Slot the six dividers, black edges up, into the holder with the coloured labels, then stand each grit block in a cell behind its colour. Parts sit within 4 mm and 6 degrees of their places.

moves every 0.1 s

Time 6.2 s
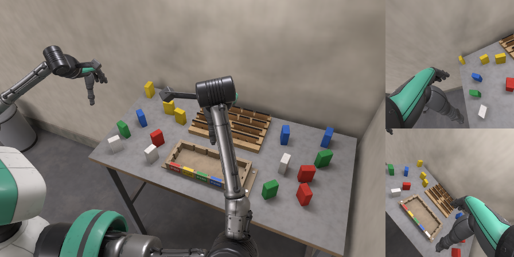C547 R504634378499600500513500599096t515488623i521606624m504606625r487607622l472604602e507645295 L404652441500600500486500401096t515512623i521394624m504394625r487393622l472396602e327639390

hold
R500497499 L500497499
R500491498e499491496 L500490498e504501500
R499484498501500500500e499482493 L500482498501500500500e507498498
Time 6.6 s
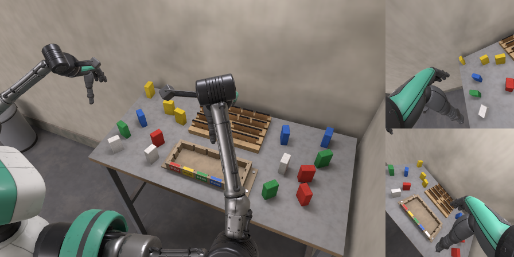C547 R504633378499600500513500599096t515488623i521606624m504606625r487607622l472604602e507644294 L404650441500600500486500401096t515512623i521394624m504394625r487393622l472396602e328639390

R499477497e498472490 L499476498e508490496
R499473497e496465489 L499473497e509486494
R500472499e495464490 L499474498e509485494
R500475501e496468492 L500476501e508484494
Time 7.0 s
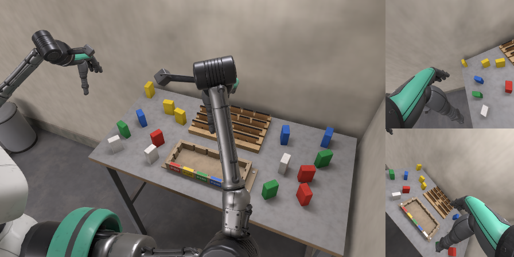C547 R504621377499600501513499599096t515488623i521606624m504606625r487607622l472604602e505630290 L404637440500600501486501401096t515512623i521394624m504394625r487393622l472396602e332634388

R500481501e498474493 L500481502e506484494
R500481501e499475493 L500481501e505484494
R500477500e498471493 L500478499e505482493
R500477499e498470494 L500477499e505481493
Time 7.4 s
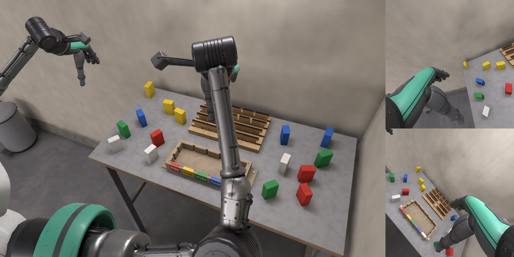C547 R504612377499600501514499599096t515488623i521606624m504606625r487607622l472604602e504618287 L404629440500600501486501401096t515512623i521394624m504394625r487393622l472396602e334627385

R499477500e498470494 L500478500e506481493
R499478501e498471495 L500479501e506481494
R500478502e497470495 L500478501e506481494
R501480502e498473496 L500481501e506483495
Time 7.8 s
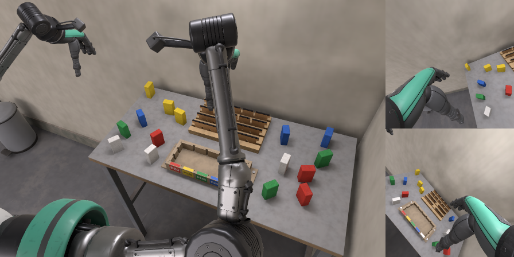C547 R504603377499600501513499599096t515488623i521606624m504606625r487607622l472604602e503605285 L404620441500600501486501401096t515512623i521394624m504394625r487393622l472396602e337619382

R500480501e498474497 L500481501e507484495
R500482501500500500500e499477498 L500483501e507487495
R500487501e501482498 L500488501499500500500e506490496
R500494501e502491500 Le506498498
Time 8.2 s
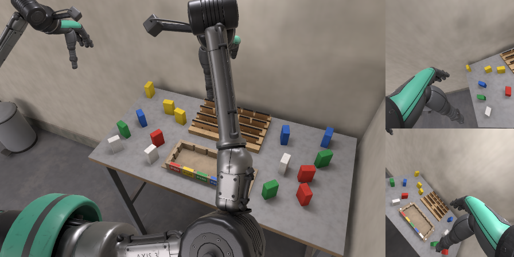C547 R504597378499600501513499599096t515488623i521606624m504606625r487607622l472604602e503596284 L404614441501600500486500401096t515512623i521394624m504394625r487393622l472396602e339613380

hold
hold
R500499501500500500500
hold
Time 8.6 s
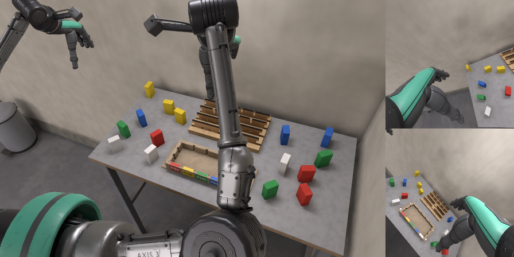C547 R504597378499600501513500599096t515488623i521606624m504606625r487607622l472604602e503596284 L404614441500600500486500401096t515512623i521394624m504394625r487393622l472396602e340614380

R499498499
B503497497
B508492491
B516485483
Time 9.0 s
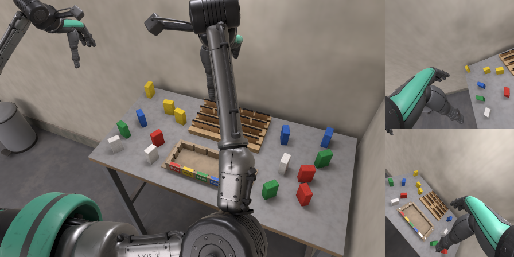C547 R506596377500600501515499599096t515488623i521606624m504606625r487607622l472604602e504595284 L408614442501600500485500401096t515512623i521394624m504394625r487393622l472396602e342614381

L504501503 B523478476
B529472469
B534467464
B537464460
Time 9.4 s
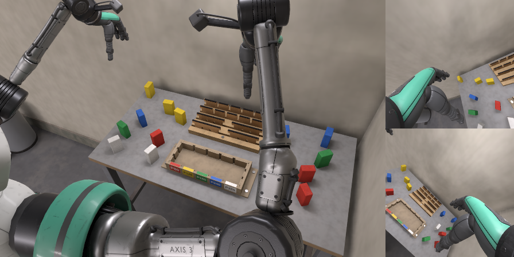C547 R528597376499600501524499597096t515488623i521606624m504606625r487607622l472604602e515595283 L436614450501600500476500403096t515512623i521394624m504394625r487393622l472396602e362614394

B538462459
B538462458
B537464459
B535466462
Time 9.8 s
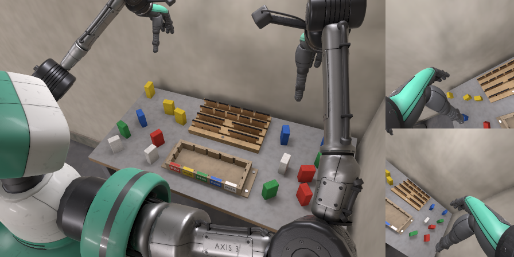C547 R555597371499600501535500594096t515488623i521606624m504606625r487607622l472604602e530595280 L471614455500600500465500406096t515512623i521394624m504394625r487393622l472396602e391614408

B531470467
B526475473
B519482479
B512489487
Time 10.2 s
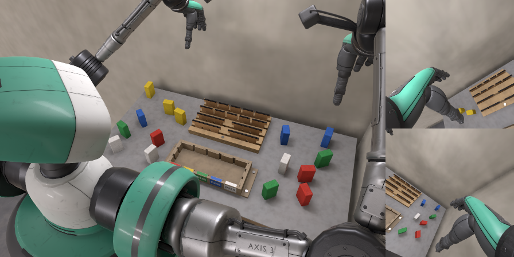C547 R571598367499600501542500591096t515488623i521606624m504606625r487607622l472604602e541595277 L495615456500600499458499409096t515512623i521394624m504394625r487393622l472396602e413614416

hold
hold
hold
hold
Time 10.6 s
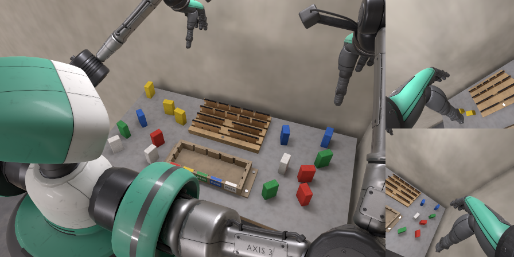C547 R570596366500600501542499591096t515488623i521606624m504606625r487607622l472604602e542595277 L494614456501600500458500409096t515512623i521394624m504394625r487393622l472396602e415614417

hold
hold
hold
hold
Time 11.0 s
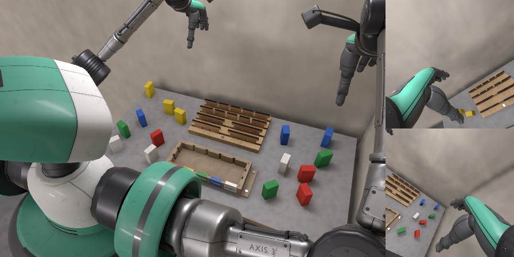C547 R571597366499600501542500591096t515488623i521606624m504606625r487607622l472604602e542595277 L495614456500600500458500409096t515512623i521394624m504394625r487393622l472396602e415614417

hold
R499500500
R501505500499501500500 L500500500
R505517501498502501500
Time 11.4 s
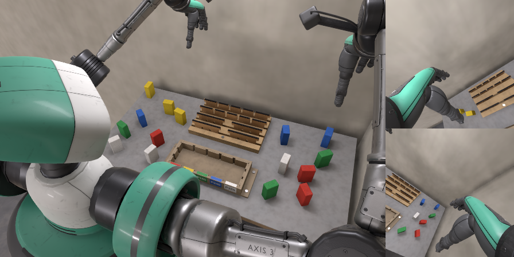C547 R571598366500600500543500590096t515488623i521606624m504606625r487607622l472604602e542596277 L494614456500600500458500409096t515512623i521394624m504394625r487393622l472396602e415614417

R507533503495503502500
R507550505493504502500
R505564507491505502500e513536507
R499575510491505502500
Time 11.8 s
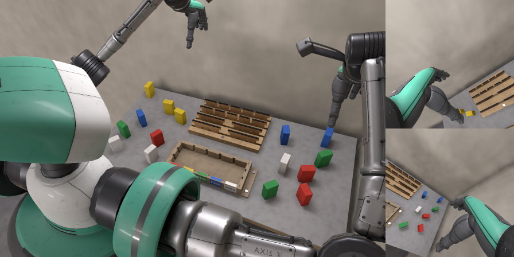C547 R573616368496600492547509588096t515488623i521606624m504606625r487607622l472604602e546605278 L494614456500600500458500409096t515512623i521394624m504394625r487393622l472396602e415614417

R491583514490504501500
R479583518492502499500e509553516
R467581521494501498500e505559518
R454573526497499498500e501561523
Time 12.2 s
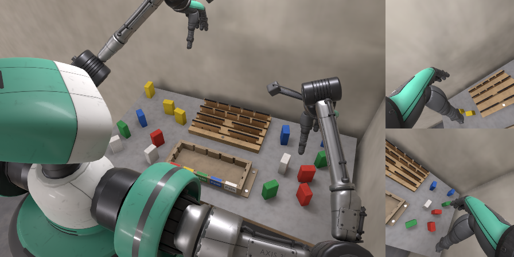C547 R565651375495598480551519584096t515488623i521606624m504606625r487607622l472604602e550628284 L495614456500600499458500409096t515512623i521394624m504394625r487393622l472396602e415614417

R445562528500497497500e496555525
R437551529504496497500e491556527
R434536528507495498500e488550526
R435522525509495499500e486542525
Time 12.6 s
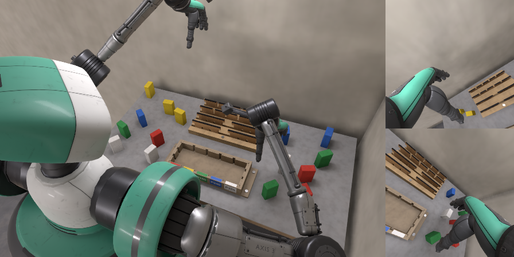C547 R541672387500599484547514587096t515488623i521606624m504606625r487607622l472604602e547650295 L494614456500600500458500409096t515512623i521394624m504394625r487393622l472396602e415614417

R440512521510496500500e485535522
R449505516510497501500e485529518
R461500511509498501500e488521514
R474500506506498501500e492514509
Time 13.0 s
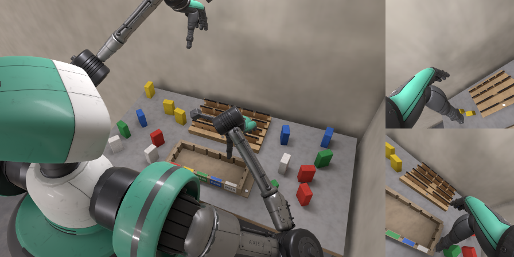C547 R518675395500600499543501590096t515488623i521606624m504606625r487607622l472604602e541662303 L494614456500600500458500409096t515512623i521394624m504394625r487393622l472396602e415614417

R487499503
hold
hold
hold
hold
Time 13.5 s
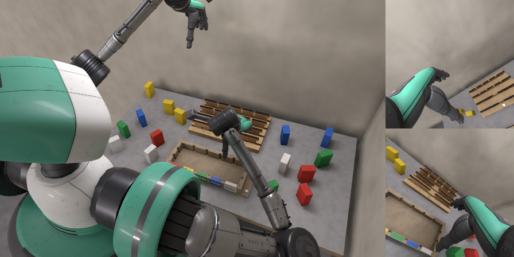C547 R516675396500600500542500591096t515488623i521606624m504606625r487607622l472604602e540664304 L494614456500600500458500409096t515512623i521394624m504394625r487393622l472396602e415614417

hold
Lr500502500
Li501500500m501500500r500520501l501508504
Li502500500r501552487l503537506
Lm502500500r502563457l507561486
Li502500500r502544447l506555457
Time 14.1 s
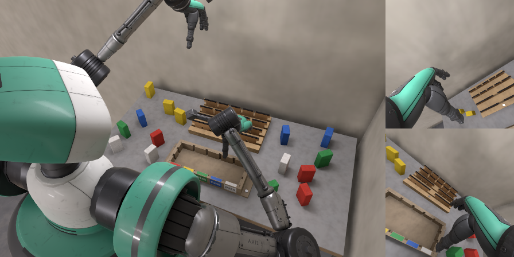C547 R516675396500600500542500591096t515488623i521606624m504606625r487607622l472604602e540663304 L494614456500600500458500409096t515512623i523395624m505394625r488444608l474433608e415614417

Lr502516459l505528452
Lr501502486l501504471
Lr500500498l500499491
Lr500500498
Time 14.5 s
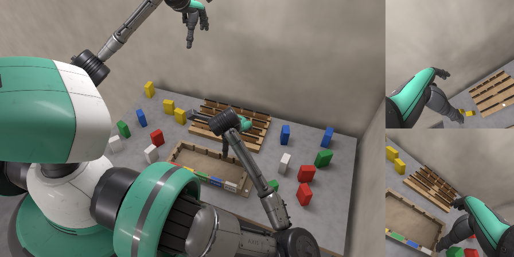C547 R516675396500600500542500591096t515488623i521606624m504606625r487607622l472604602e540663304 L494614456500600500458500409096t515512623i524395624m506394625r490461569l479461561e415614417

Rr500499500 Lr500500498l500500498
Ri501500500m501500500r500480501l501492504 Lr500500498
Ri502500500m502500500r501448487l503463506 Lr500500498
Rr502437457l507439486
Ri502500500r502456447l507445457 Lr500499499
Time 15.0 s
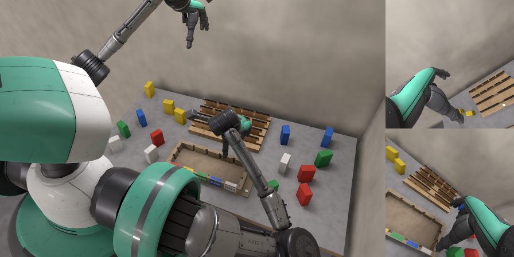C547 R516675396500600500542500591096t515488623i523605624m506606625r488556608l474567608e540663304 L494614456500600500458500409096t515512623i524395624m506394625r490461567l479461559e415614417

Rr502484459l505472452
Rr501498486l501496471
Rr500500498l500501491
R500500501t500502501i500494501m500497500r500501497l500500497 Lt500497501i500506501m500503500
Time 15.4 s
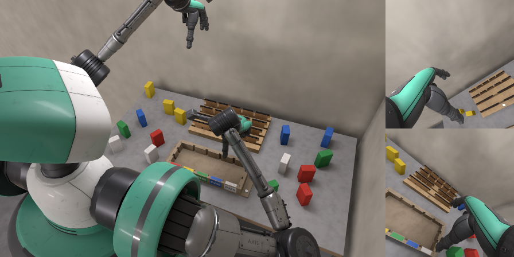C547 R516675396500600500542500591096t515488623i524605624m506606625r490539570l479539561e540663304 L494614456500600500458500409096t515512623i524395624m506394625r490460566l479461559e415614417

R501499506t500508501i500489501m500492500r500501496 L497503499500501500500t500492501i500511501m500508500
R502497514t500511501i500486501m500488500l500500499 L494508498500502500500t500488501i500514501m500512500e488507506
R504495529t500512501i500488500m500488500 L488516497500504500500t500489500i500512500m500512500e476508512
R506495542t500512500i500489500m500488500 L482523496500506500500t500488500i500511500m500512500e466511515
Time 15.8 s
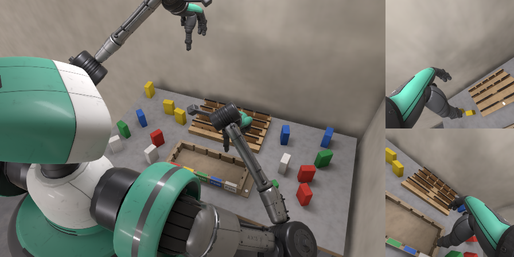C547 R518674402500600500542500591079t515498624i524591626m506595625r490540566l479539560e540664311 L492617455500600500455500411078t515501624i524409626m506405625r490460566l479461559e410616419

R507497553t500512500i500489500m500488500 L477532496499507500500t500488500i500511500m500512500e459517515
R508501559t500512500i500489500m500488500 L476536494499507500500t500486500i500511500m500512500e459521512
R509510561t500512500i500489500m501488500 L476538493499508500500t500488500i500511500m500512500e461524509
R509519560501501500500t500511500i500488500m501488500 L476537492499508500500t500489500i500512500m500512500
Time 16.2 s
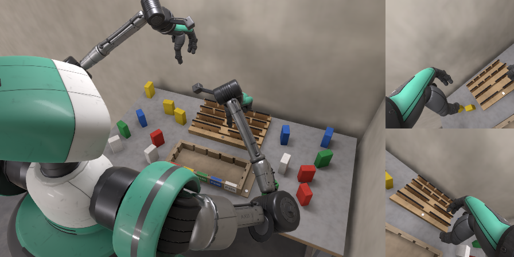C547 R521675425500600499542501591051t515513625i524577626m506580625r490540566l479539560e535664330 L483631453501600500446500416050t515486624i524423626m506420625r490460566l479461559e394624425

R509527558t500510500i500487500m500488500 L476537493499508500500t500490500i500513500m500512500
R509531557t500510500i500494500m500488500 L476537493500508500500t500491500i500506500m500512500
R509534557501500500500t500510500i500494500m500495500 L476537493500508500500t500490500i500506500m500505500
R508534556t500505500m500495500 L476537493499508500500t500497500m500505500
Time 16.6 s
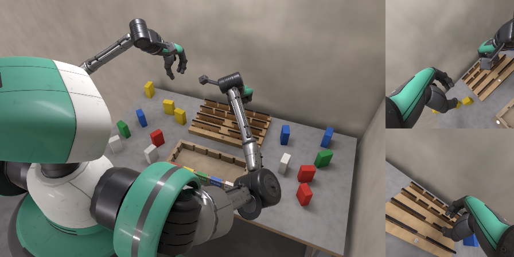C547 R524685445499600498542502591029t515523625i524567626m506567626r490540566l479539560e527663345 L474645451501600500438501422028t515476624i524433626m506433625r490460566l479461559e380635425

R508532552t500504500m500497500 L476537493499508501500t500496500e468526491
R508530546t500502499i500498499m500498499 L475537493500508501500i500502499
R506522533t500509498i499495499m500496499r500500498l500500499 L476537493500508500500t500491498i499505498m500504498r500500498l500500499
R503514519t500501500i500499500m500499500r500499500l500501500 L476537493500508500500t500499500i500501500m500501500r500500499l500500501
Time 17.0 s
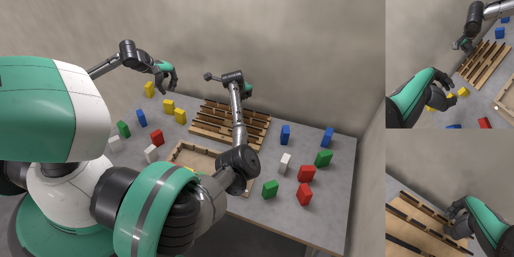C547 R528699466499600498542502591018t515530624i524562625m506564625r490540566l479539559e516656360 L463662448500600500428500430018t515470624i524438625m506436625r490460566l479461559e366645421

R501506508t500505499i500498499m500497499r500500499l500500499 L476537493499508500500t500495499i500502500m500503499r500500499l500500499
Rt500497501i500503500m500501500r500500501l500500501 L476536493499508500500t500502501i500497501m500499501r500500501l500500501
L478535493500508500500
R501500500m500502501 L480532494500507500500
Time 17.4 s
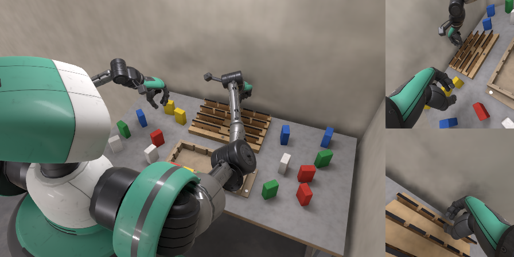C547 R528700469500600499542501591015t515532624i523562625m506562624r490540565l479539559e515655362 L454675446501600499422500438015t515468624i523438625m506438625r490460566l478461559e352649415

L486524496
R500500500 L491516498500502500500t500501500
L496507499
L499502499500501500500
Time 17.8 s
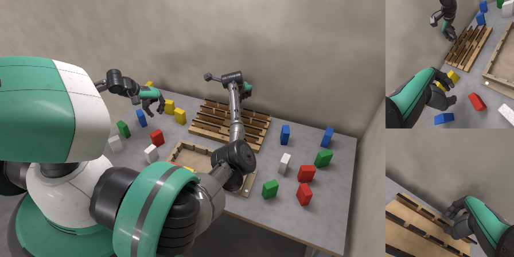C547 R528700469500600499542501591019t515530624i523564625m506564625r490540566l478539560e515655361 L449685445501600500418500442018t515470624i523436625m506437625r490460566l478461560e346650412

hold
hold
R500503500t500502500i500499500m500498500
R499506500t500504499i501500500
R499511500t501510497i500496499m500495498r500500498l501500498
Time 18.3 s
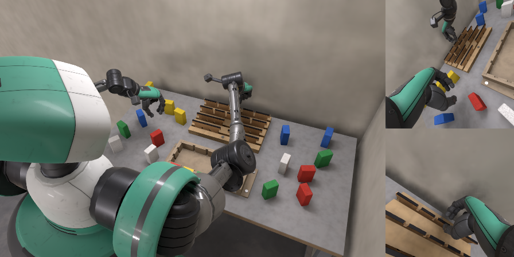C547 R528702469500600499542501591016t515531624i523563625m506562625r490540566l478539560e514655362 L449685444501600499418500443018t515470624i523436625m506437625r490460566l478461560e346650412

R499514499t500501500i500501500m500499500r499500500l501500500
R500513499t500505499i499498500m500497499r500500499l500500499
R500508500t501509497i499496499m499495498r500500497l500500498
R500503500t499497501i500500501m500501501r500500501l500500501
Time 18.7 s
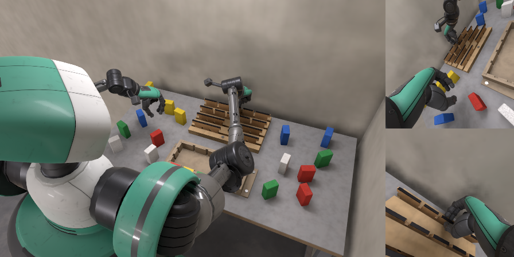C547 R528706469500600499542501591007t516538623i523561625m506559624r490540565l479539559e513656361 L449685445501600499418500443018t515470624i523436625m506437625r490460566l478461560e347650412

Rt499494502i501500501l500500501
R500500500t499491503m500504502r500500502
R500500500t500496501m500501500
Rt500499500
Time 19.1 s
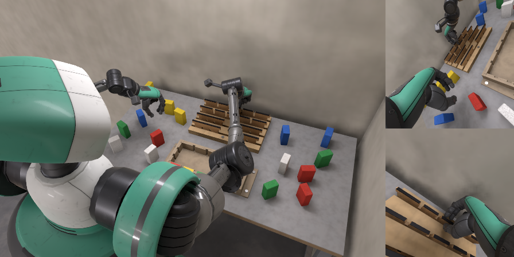C547 R528707469500600499542501591014t515532625i524561626m506562626r490540566l478539560e513656361 L449685444501600499418500443018t515470624i523436625m506437625r490460566l478461560e347650412

Rt500504500i500497500m500497500
R500500500t500506500i500494500m500495500
R500501500i500494500m500495500
Rt500506500i500494500m500495500
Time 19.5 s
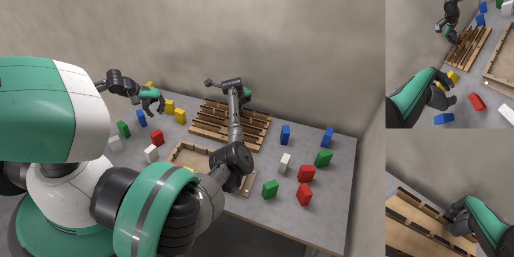C547 R528707469500600499542501591006t515536625i524556626m506557625r490540566l478539560e513656362 L449685444501600499418500443018t515470624i523436625m506437625r490460566l478461560e347650412

Rt500505500i500494500m500495500
Rt500500499i499499500m500495500
Rt501505498i499496498m500498499
Rt501510496i498494497m500498497r500501498l501500498
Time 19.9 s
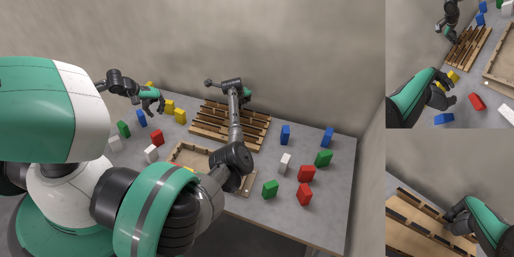C547 R528707469500600499542501591003t515535625i524553626m506554626r490540566l478539560e513656362 L449685444501600499418500443018t515470624i523436625m506437625r490460566l478461560e347650412

Rt502517494i499496497m500497497r500500497
Rt502516495i499497498l501501497
R500498500i499495497r500500497
R500492500t501512496r500500497l501500498
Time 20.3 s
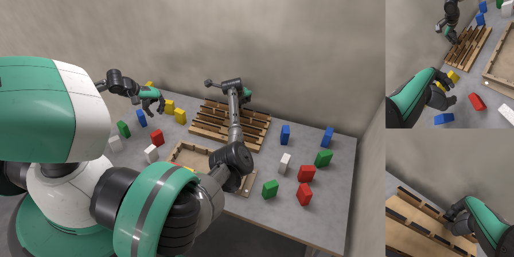C547 R528707469500600499542501591001t515538624i524555626m507555625r490540563l479540557e513656362 L449685445501600499418500443018t515470624i523436625m506437625r490460566l478461560e347650412

R499483499i498492497l500500498
R498469495m499495498r500500497l500500498
R495459489
R489463475r500501497l500501498e521508480
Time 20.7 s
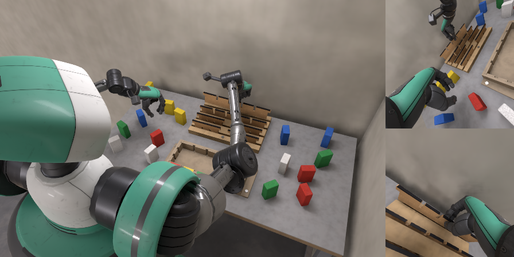C547 R527698468500600499542501591001t515538624i524554626m506555625r490540560l479540555e516656360 L449685445501600499418500443018t515470624i523436625m506437625r490460566l478461560e347650412

R482476460501499500500e524518468
R477490447e523526459 L506499501499499500500
R474496440r500501498l500501498e520526455 L513497502499497500500
R473501437500500500500e517523454 L527496505498494499500
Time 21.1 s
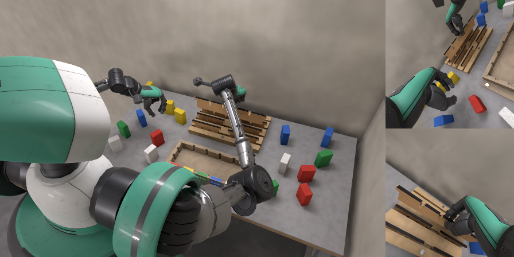C547 R518689448500600501542499591001t515538624i524554626m506555625r490541557l478541552e525665344 L451684445501600498419500441018t515470624i523436625m506437625r490460566l478461560e349651413

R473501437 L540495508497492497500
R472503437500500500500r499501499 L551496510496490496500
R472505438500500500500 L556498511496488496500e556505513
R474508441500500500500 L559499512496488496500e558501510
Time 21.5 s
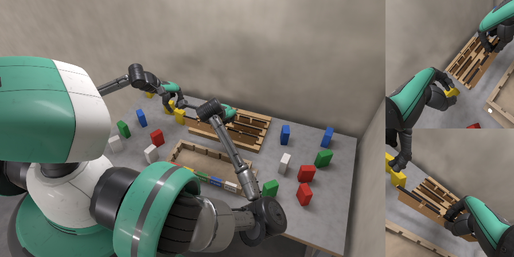C547 R507690423501600504542496591001t515538624i524554626m506555625r490542556l478542551e530672325 L471683448505600493428499431018t515470624i523436625m506437625r490460566l478461560e368654418

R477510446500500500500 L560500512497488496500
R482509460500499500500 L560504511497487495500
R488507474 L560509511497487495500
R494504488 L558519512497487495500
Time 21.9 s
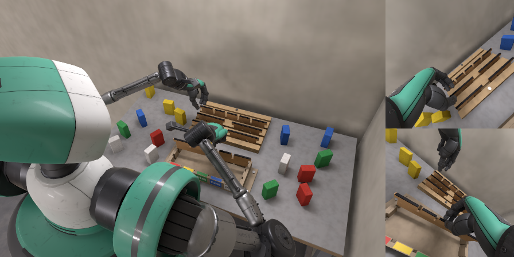C547 R499693407501600505542495591000t515540624i524553625m506554625r490542556l478542551e531674312 L492684452512599489439498421018t515470624i523436625m506437625r490460566l478461560e393654418

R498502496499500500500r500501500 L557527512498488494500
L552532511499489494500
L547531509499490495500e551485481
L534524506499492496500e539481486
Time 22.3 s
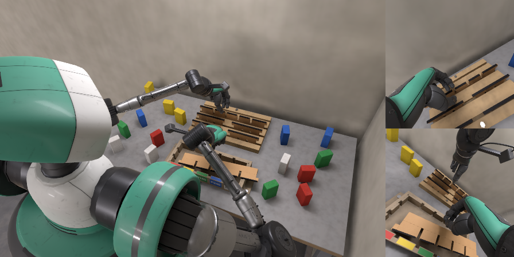C547 R499694405501600504542496591000t515543623i523551625m506552624r490543556l478542551e531674311 L518696456520597486453497412018t515470624i523436625m506437625r490460566l478461560e416651410

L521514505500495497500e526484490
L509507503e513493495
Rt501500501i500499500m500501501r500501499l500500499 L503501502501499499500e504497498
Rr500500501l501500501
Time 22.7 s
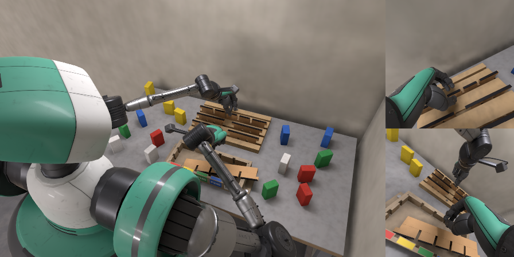C547 R499694405501600504541496591000t515543623i523551625m506552624r490543556l478542551e531674311 L524700457523596487457498410018t515470624i523436625m506437625r490460566l478461560e423646407

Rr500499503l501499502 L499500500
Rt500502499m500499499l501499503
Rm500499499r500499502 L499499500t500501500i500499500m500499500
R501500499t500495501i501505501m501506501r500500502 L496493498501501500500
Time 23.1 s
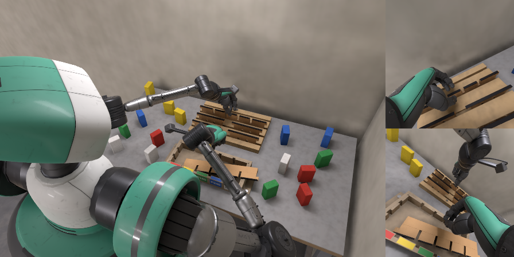C547 R498694405501600504541496591000t515542624i524552625m506553624r490542559l479541553e531674311 L523700457524596488457499410018t515470624i523436625m506437625r490460566l478461560e422647407

R502501498t500481502i501517502m500514502r500498503l500500502 L491484495503502500500e480497515
R504502496499499499500t501473502i501529501m500526502r500498504l501497504 L480471490505505501500e464494525
R506503494499499498500t500474500i500522500m500520500r500499503l501498504 L471458485508507502500
R509504492498498497500i499516498m500517499r500500502 L463451480509509502500
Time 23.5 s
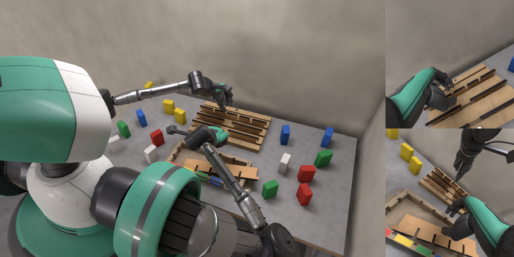C547 R500695404502600503541496591042t515519625i525576627m506575626r490540563l479538557e532673309 L516689454522597494452505412020t515471624i523435625m506436625r490460566l478461560e409645416

R512505491498498497500r500500502l500500502 L460449478510510501500
R514506489498497497500r500500502 L457457477511511501500
R516507488497497497500r500500502 L456468477512511500500
R516507488497497496500t500499500l500501501 L456483477512511500500
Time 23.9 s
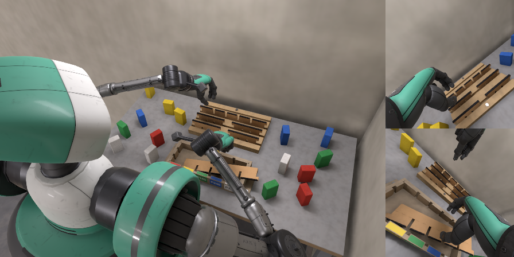C547 R506697399507600500537498593056t515511624i524582625m506583625r490540565l479538559e536669303 L499672445522597507440519422020t515471624i523435625m506436625r490460566l478461560e388643423

R516507488497498496500r500500501 L456494477512511500500
R515507488498498497500 L459502478511511500500
R514506489498498497500 L463505480509510499500
R512505491498498497500 L473504486506507499500
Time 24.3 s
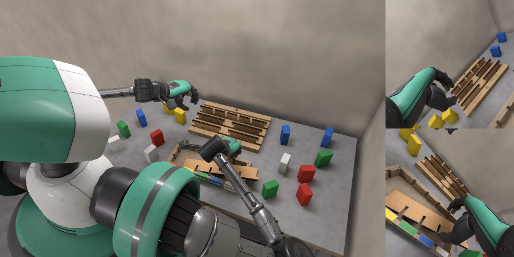C547 R512700394511599497534499594057t515511624i524583625m506583625r490540566l479539560e539665297 L482672437525595519431531435020t515471624i523435625m506436625r490460566l478461560e367644422

R510504493498498498500 L484503492504504499500
R507503496 L493501496502502500500
R504502497499499499500
hold
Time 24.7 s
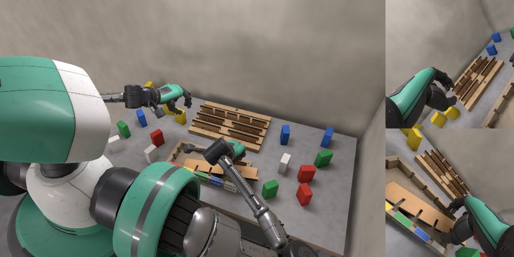C547 R515702392513599495532500595057t515511624i524583625m506583625r490540566l479539560e540662295 L478672435527594522428535439020t515471624i523435625m506436625r490460566l478461560e362645420

R500500499
hold
L500500500
hold
R500501500
R500502500
R500505500
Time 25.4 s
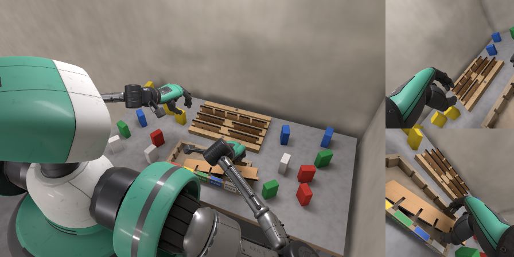C547 R516702392514599495532500595057t515511624i524583625m506583625r490540566l479539560e540662294 L478672435527594521428534439020t515471624i523435625m506436625r490460566l478461560e362645420

R500508501
R500510501
R501510501e500500499
R501510500e501499499
